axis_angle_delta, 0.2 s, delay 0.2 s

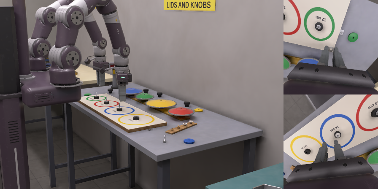R 351 -124 85, 1 1 -100, 37 93 1, 24. L 414 242 84, 0 0 -100, -6 100 0, 18. Base. Camera -447 -1621 512, 50 83 -24, 86 -52 -1

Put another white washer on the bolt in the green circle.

right position: -0.8 -10.1 -0.1; rotation: -1.00 0.08 0.03 0.7
left position: -1.3 -1.4 0.0; rotation: -0.75 0.65 -0.07 0.1; gripper: 1.3
base: 0.0 0.0 0.0
